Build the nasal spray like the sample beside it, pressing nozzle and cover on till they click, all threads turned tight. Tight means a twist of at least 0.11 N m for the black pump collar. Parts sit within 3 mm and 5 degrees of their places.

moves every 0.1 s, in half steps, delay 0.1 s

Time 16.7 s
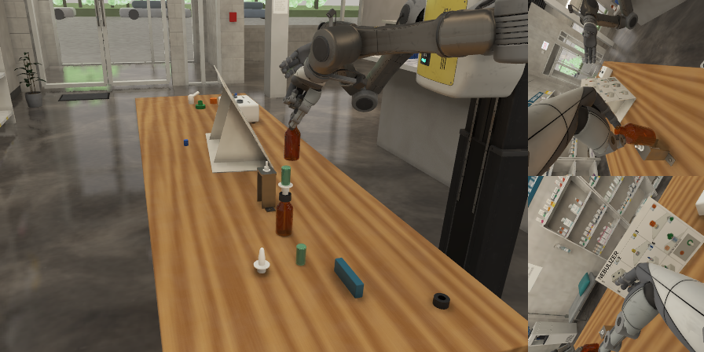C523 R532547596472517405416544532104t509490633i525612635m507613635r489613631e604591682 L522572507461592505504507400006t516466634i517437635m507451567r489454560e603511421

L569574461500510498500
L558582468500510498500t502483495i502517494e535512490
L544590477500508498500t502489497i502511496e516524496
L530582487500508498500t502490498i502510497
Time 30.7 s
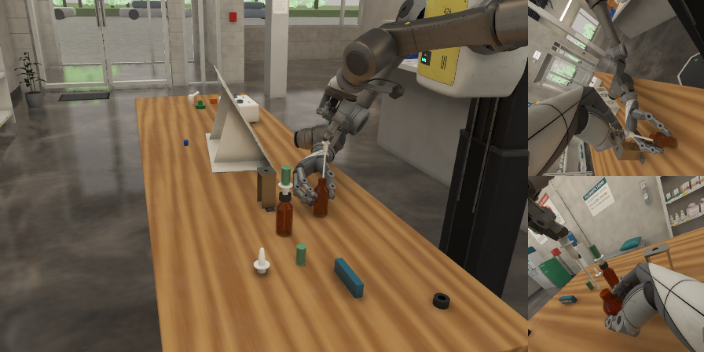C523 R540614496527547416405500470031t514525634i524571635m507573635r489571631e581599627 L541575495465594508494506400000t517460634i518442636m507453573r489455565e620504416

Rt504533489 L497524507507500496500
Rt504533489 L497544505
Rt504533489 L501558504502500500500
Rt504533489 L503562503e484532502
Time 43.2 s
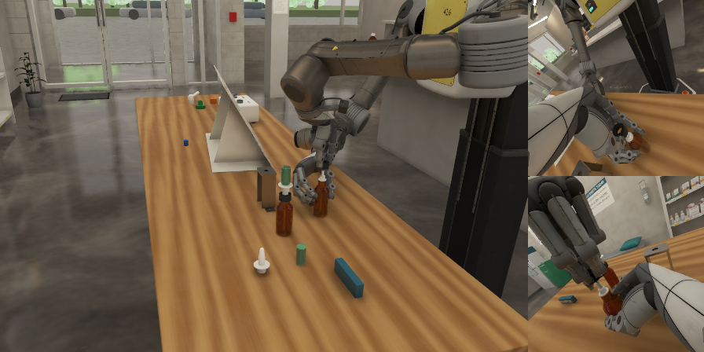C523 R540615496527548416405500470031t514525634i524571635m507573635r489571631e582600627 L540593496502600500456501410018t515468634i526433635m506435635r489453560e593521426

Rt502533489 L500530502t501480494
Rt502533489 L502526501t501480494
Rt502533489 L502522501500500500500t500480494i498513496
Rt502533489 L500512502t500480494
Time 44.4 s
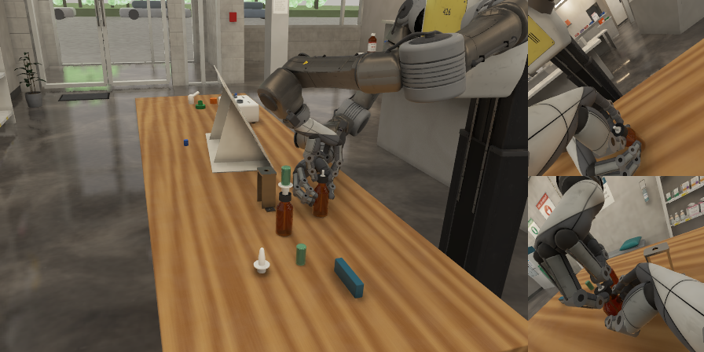C523 R540615496527547416405500470031t514525634i526571635m507573635r490571631e582600627 L540602496501600497402501483018t515469634i526433635m506435634r489453560e574529441

Rt502533489 L504498501497608503500t500480493e449432547
Rt503533489 L506500499498608500500t500480493m500506498e460436540
Rt503533489e498500500 L504500499498608500500t500479493e470444532
Rt503533489i497484495 L504498499499608502500t500479493e486456518
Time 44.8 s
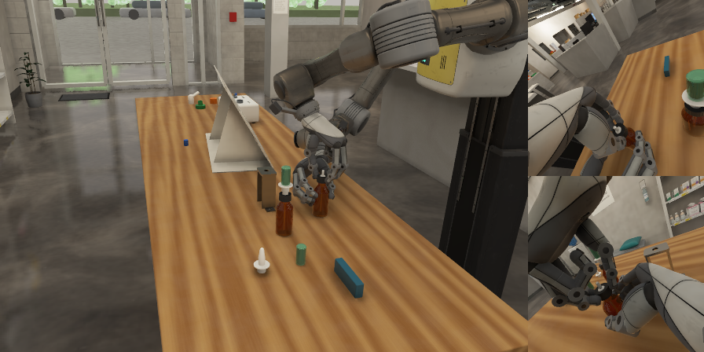C523 R540615496527547416405500470031t514525634i526571635m507573635r490571631e582600627 L541602496498600497420500560018t515469634i526433635m506435634r489453560e564515451

Rt503533489 L503500497499606502500t500479494e490450517
Rt503533489 L504498499499586502500t500479494
Rt503533489 L504498499500566500500t500479493e502472501
Rt503533489 L502500501500558502500t500479493e484424539
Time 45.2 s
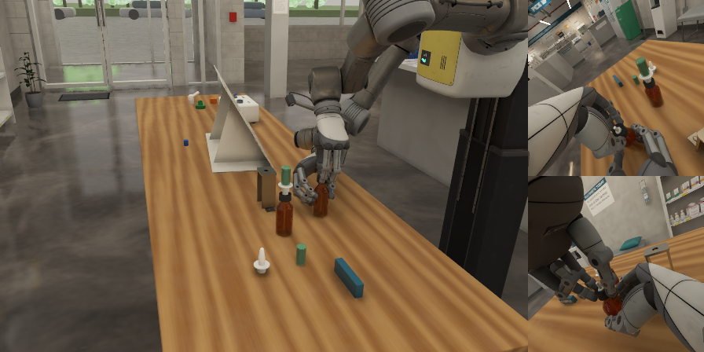C523 R540615496527547416405500470031t514525634i525571635m507574635r489571631e582600627 L541602495495600498483501599018t515469634i526433635m506435634r489453560e562506453

Rt503533489 L502500501500550502500t500479493e470384575
Rt503533489 L504498499500528500500t500480494e481420558
Rt503533489 Lt500486496i498509497m500504498
Rt503533489 Lt500496499i500503499m500501499
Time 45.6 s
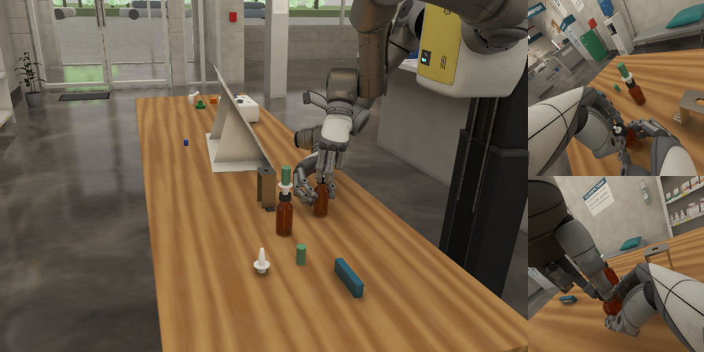C523 R540615496527547416405500470031t514525634i525571635m507573635r489571631e582599627 L541602495494600500517501598018t515469634i526433635m506435635r489453560e558488464

Rt503533489 Lt500501500i500499500m500499500
Rt503533489
Rt503533489 Lm500498501
Rt503533489 L500498502500500500500t500500499i500499500m500498500
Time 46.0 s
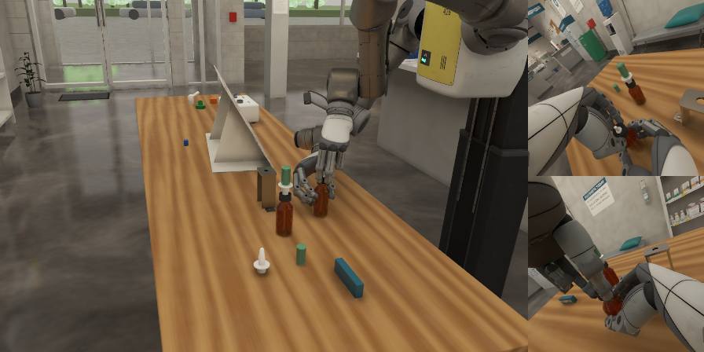C523 R540615496527547416405500470031t514525634i525571635m507573635r489571631e582600627 L541602495494600500517501598022t515471634i526431636m506435634r489453560e558488464

Rt503533489 Lt500503500i500497500m500496500
Rt503533489 Lt499506500i500492500m500491500r500502503
Rt503533489 Lr500503507
Rt503533489 Lt500502500i500496500r500503507
Rt503533489 L500500502500490500500r500501506
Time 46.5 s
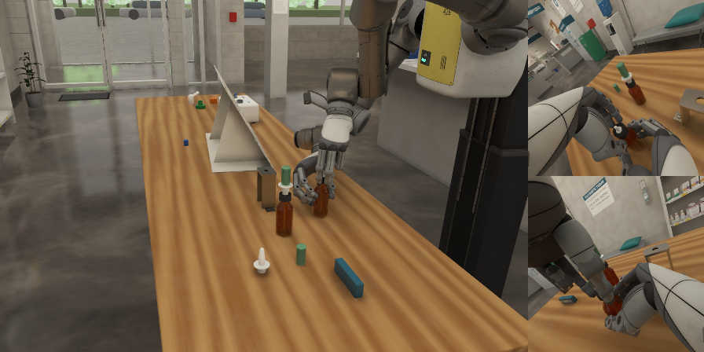C523 R540615496527547416405500470031t514525634i525571635m507573635r489571631e582599627 L541602495494600500518501598034t514476634i526425636m506426635r489455563e558488464

Rt503533489 L499500502500452498500r500500504
Rt503533489 L499498502501416498500r500500503
Rt503533489 L499498504501400498500r500500502
Rt503533489 L501498504501396498500
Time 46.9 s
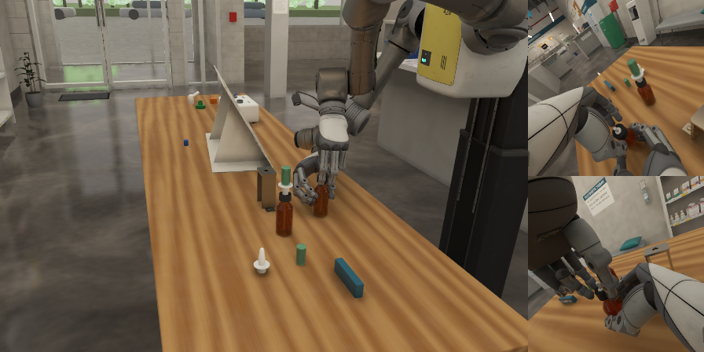C523 R540615496527547416405500470031t514525634i525571635m507573635r489571631e582599627 L541602495495600499484500599035t514476634i526424636m506424635r489456570e557488466

Rt503533489 L501498504503396495500r500500501e499518494
Rt503533489 L500498502503396497500
Rt503533489 L500498502503396497500e511518475
Rt503533489 L500498502503396497500
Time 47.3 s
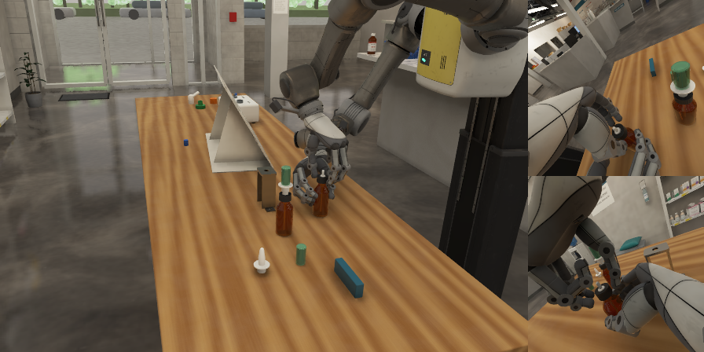C523 R540615496527547416405500470031t514525634i525571635m507573635r489571631e582599627 L541602496498600498419499559035t514476634i526424636m506424635r489456571e557491464

Rt503533489 L499498502503398497500e523514460
Rt503533489 L500500500504398499500
Rt503533489 L500498500502396500500e539506446
Rt503533489 L501498498502396500500e544500444
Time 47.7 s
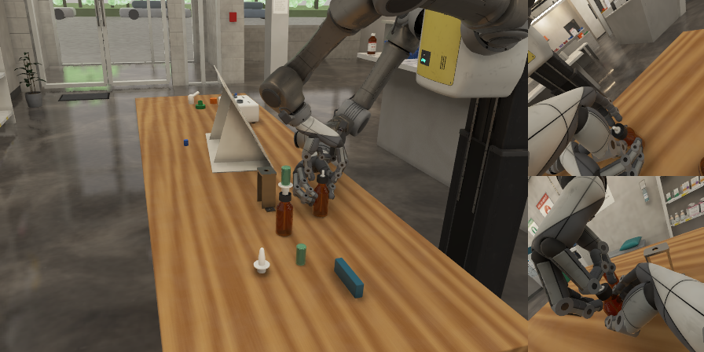C523 R540615496527547416405500470031t514525634i525571635m507573635r489571631e582600627 L540602496500600499401500486035t514476634i526424636m506424635r489456571e563494455

Rt503533489 L500498498504396501500e552494443
Rt503533489 L500498500504406501500
Rt503533489 L502498500502444501500
Rt503533489
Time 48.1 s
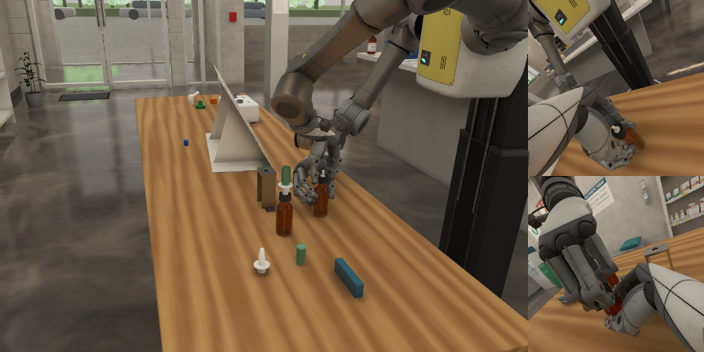C523 R540615496527547416405500470031t514525634i525571635m507573635r489571631e582600627 L540602496500600500432500427035t514476634i526424636m506424635r489456571e573492443

Rt503533489
Rt503533489 L500498502500500500500
Rt503533489
Rt503533489 Lt500499501i500503500m501501501
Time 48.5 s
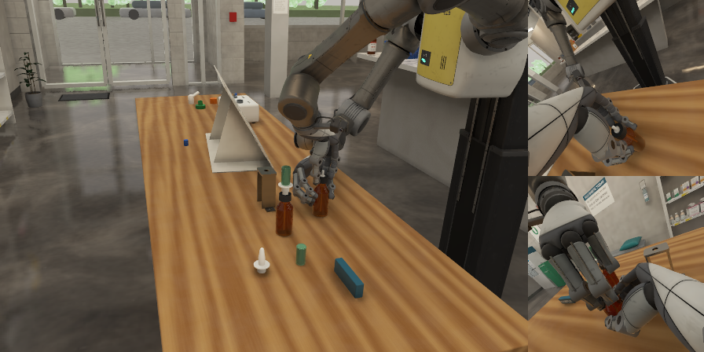C523 R540615496527547416405500470031t514525634i525571635m507573635r489571631e582600627 L540602496499600501444500417035t514476634i526424636m506424635r489456571e575492442

Rt503533489 Lt501496501i500506500m501504501
Rt503533489
Rt503533489 Lt501494500i499506500m500506500
Rt503533489 Lt501494500i499506500m500506500
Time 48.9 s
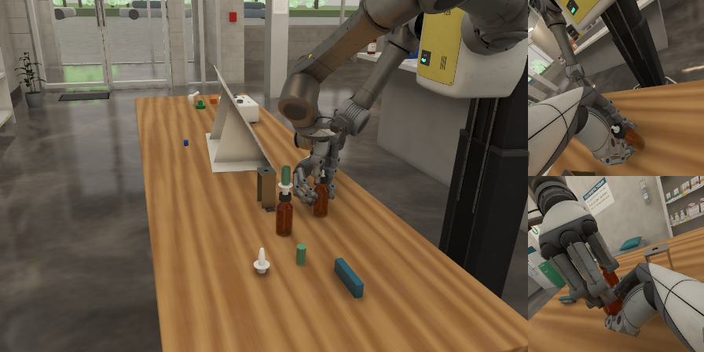C523 R540615496527547416405500470031t514525634i525571635m507573635r489571631e582600627 L540602495499600501444500417028t515473635i526429636m507427636r489456571e575492442

Rt503533489 Lt501494500i500506500m500506500
Rt503533489 Lt500499499i500502499m500502499
Rt503533489 Lt501491497i499505498m499505497r500500499
Rt503533489 Lt502482495i498508497m499508496r500500497
Rt503533489 L500498502t502477492i498511496m499511495
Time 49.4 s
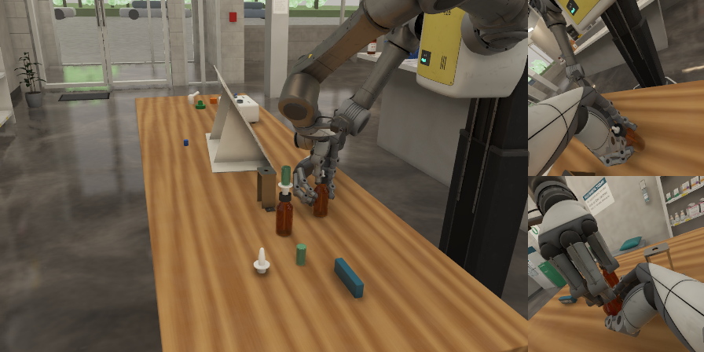C523 R540615496527547416405500470031t514525634i525571635m507573635r489571631e582600627 L540602496500600501444500417022t515470635i526432636m507431636r489456571e575492442

Rt503533489 L500498502500510500500t502478493r500500497
Rt503533489 L501498504500548500500t502479493i498512496r500500497e468512528
Rt503533489 L503498503500586500500t502480494m500511496r500500497e450512549
Rt503533489 L501498506498604500500t502479494r500500497
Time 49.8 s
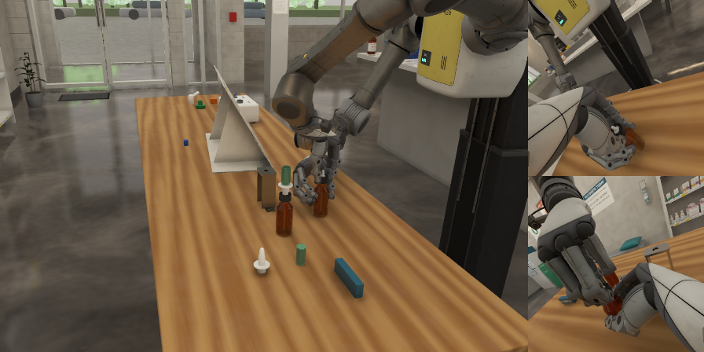C523 R540615496527548416405500470031t514525634i525571635m507573635r489571631e582599627 L540602495500600501426501433019t516467634i526433635m506432635r489456567e572493444

Rt503533489 L503498505498608500500t501479493r500499497e450506559
Rt503533489 L505498503499606502500t502478493r500499497e455496560
Rt503533489r500497499 L505498503499606502500t502478493r500499497
Rt503533489 L505498503496608501500t502478493r500499497e468496549
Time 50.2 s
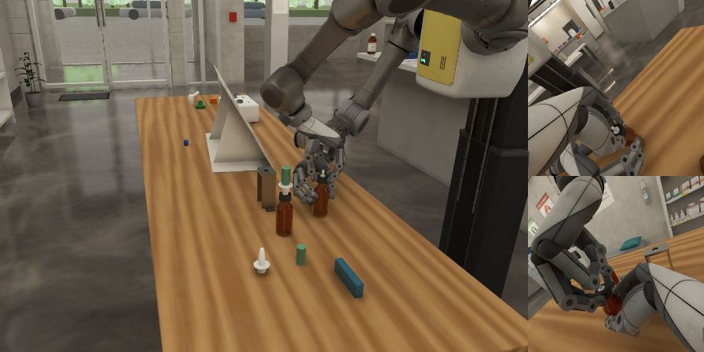C523 R540615496527547416405500470031t514525634i525571635m507573635r489571631e582600627 L540602496499600502400499506019t515468634i525433635m507433635r489455563e562494455

Rt503533489 L502500501496608501500t501478493e474490545
Rt503533489 L504498501498608500500t501478493r500499499
Rt503533489 L504498501498606500500t501478493r500499499e489488523
Rt503533489 L504500501499606502500t501478493
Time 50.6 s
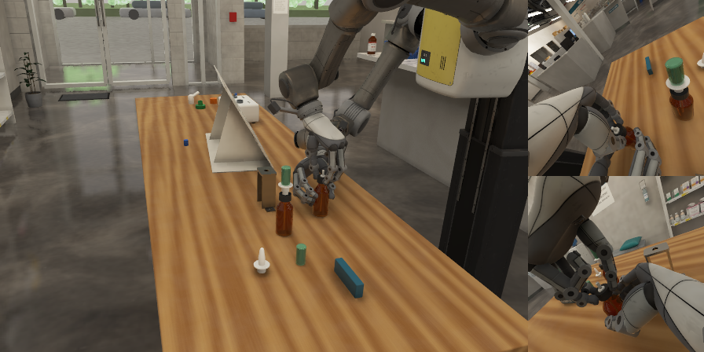C523 R540615496527547416405500470031t514525634i525571635m507573635r489572631e582600627 L540602496500600501436499577019t515468634i525433635m507433635r489454561e558492463

Rt503533489 L504498501499598502500t501478493i499510497e499486506
Rt503533489 L506498501499558502500t501478493
Rt503533489 L504498501500520500500t501484495i499507498m500507497
Rt503533489 Lt500496499i499502499m500502499
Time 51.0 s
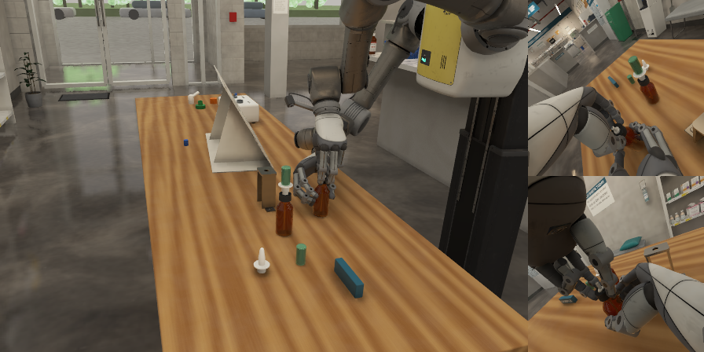C523 R540615496527547416405500470031t514525634i525571635m507573635r489572631e582599627 L540602496499600501486499599019t515468634i526433635m507433635r489454560e557489465

Rt503533489 Lt500501500i499500500m500499500
Rt503533489 Li499499500
Rt503533489 Lt500501500
Rt503533489 Li500499500m500499500
Rt503533489 Lt500503500i500497500m500497500
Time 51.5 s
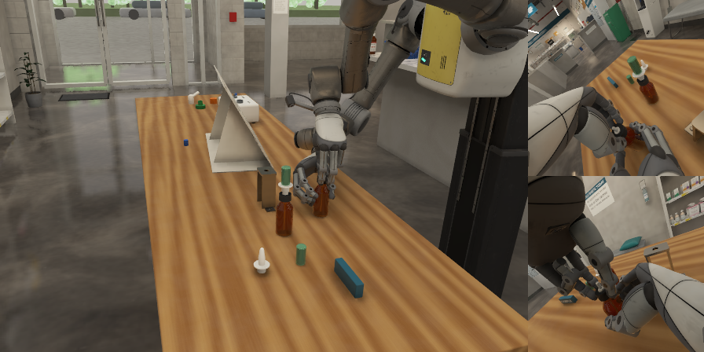C523 R540615496527547416405500470031t514525634i525571635m507573635r489572631e582599627 L540602496500600501487499599023t515471635i526431636m507431635r489454560e557489465

Rt503533489 Lt499506500i500492500m500493500r500501504
Rt503533489 Lr500501506
Rt503533489 L502500501t500502500i500496500r500501506
Rt503533489 Lr500501506
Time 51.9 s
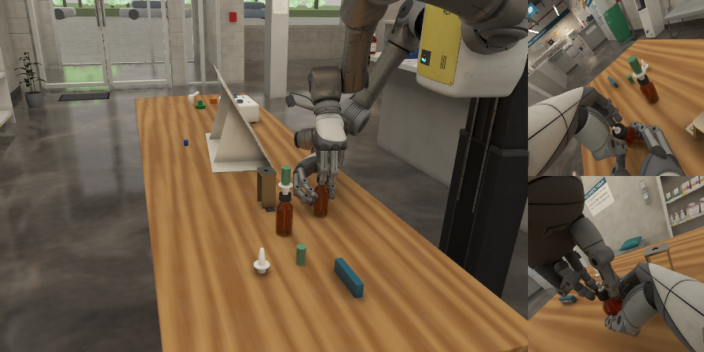C523 R540615496527547416405500470031t514525634i525571635m507573635r489572631e582599627 L541602495500600501487499599035t514476635i526424636m507425635r489455564e557489465

Rt503533489 Lr500501505
Rt503533489 L500498500500490500500r500501504
Rt503533489 L500498500500450500500
Rt503533489 L500498502500412500500
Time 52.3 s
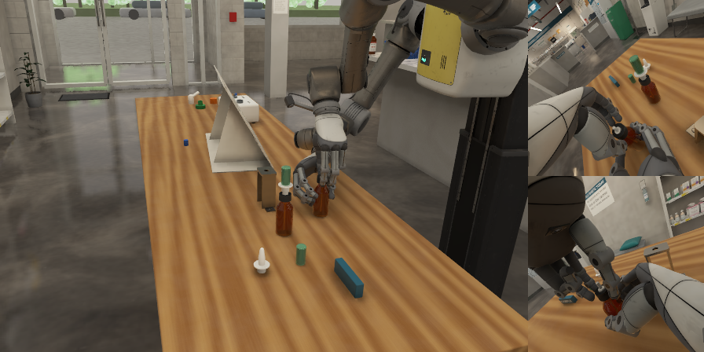C523 R540615496527547416405500470031t514525634i525571635m507573635r489572631e582599627 L541602495500600501479499598035t514475634i526424636m507424636r489456570e557489465

Rt503533489 L501498504500396500500
Rt503533489 L500498502500392498500e505514486
Rt503533489 L500498502501392498500r500500501
Rt503533489r499498500 L500498502501394498500e517516467
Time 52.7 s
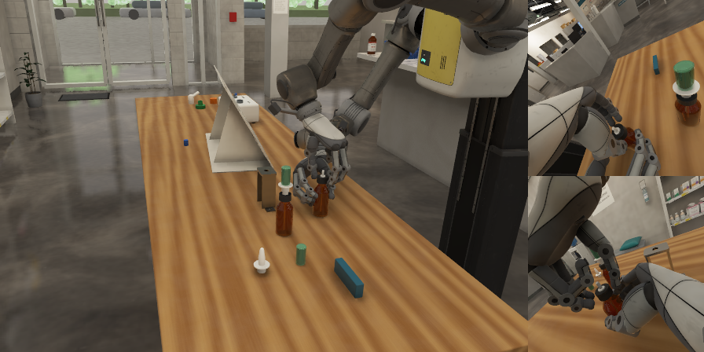C523 R540615496527547416405500470031t514525634i525571635m507573635r489572631e582600627 L540602496499600500416499555035t514475634i526424636m507424636r489456571e558492463

Rt503533489 L500500502501394498500
Rt503533489 L500498502502392500500e530508454
Rt503533489r500497499 L500498500502392500500
Rt503533489 L500498500502392500500e543500447
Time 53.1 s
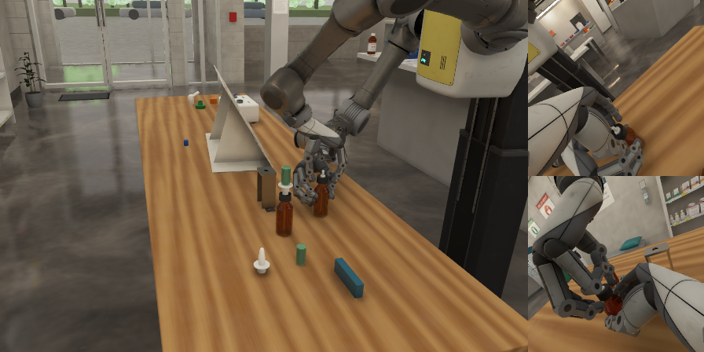C523 R540615496527547416405500470031t514525634i525571635m507573635r488572631e582600627 L540603496499600500403499478035t514475634i526424636m507424636r489456572e563494455

Rt503533489 L500498500501392498500
Rt503533489 L500498500502392500500
Rt503533489 L502498500502392500500
Rt503533489 L502496500502402500500e562496448
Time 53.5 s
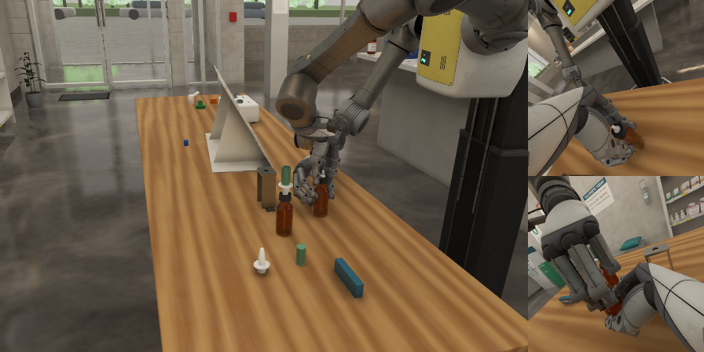C523 R540615496527547416405500470031t514525634i525571635m507573635r489572631e582600627 L540603496500600500449500414035t514475634i526424636m507424636r489456572e574493442

Rt503533489 L500496502502442501500
Rt503533489 L500498502502480501500
Rt503533489
Rt503533489 Lt501497500i500503500m500503500
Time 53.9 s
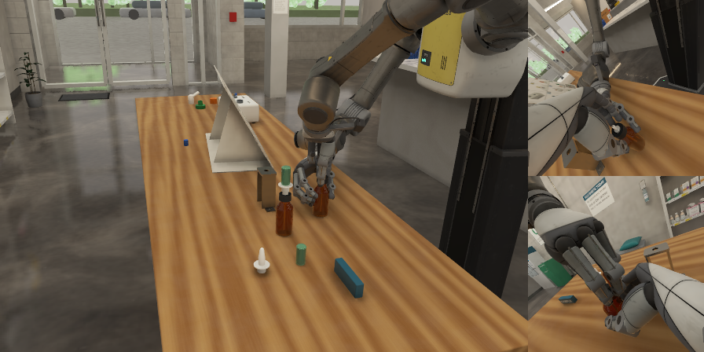C523 R540615496527547416405500470031t514525634i525571635m507573635r489572631e582599627 L540602495500600501483501401035t514475634i526424636m507424636r489456572e583491435

Rt503533489r500498500 Lt501494500i500505500m500505500
Rt503533489 Lt501494500i500505500m500505500
Rt503533489 Lt501495500i500506500m500506500
Rt503533489r500497500 Lt501495500i500506500m500506500
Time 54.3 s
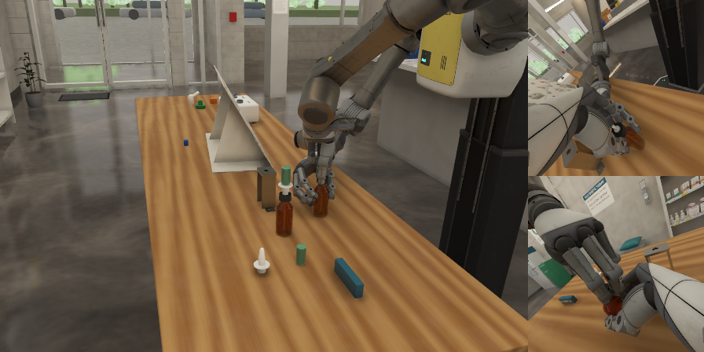C523 R540615496527547416405500470031t514525634i525571635m507573635r489572631e582600627 L540602495500600501483501401024t515470634i526429636m507429636r489456572e583491435

Rt503533489 Lt500498500i500506500m500506500
Rt503533489 Lt500494498i499503499m500503498r500500499
Rt503533489r500496499 Lt501486496i499506498m499505497r500500497
Rt503533489 Lt502478492i498509496m499509495
Rt503533489 Lt502478493r500500497
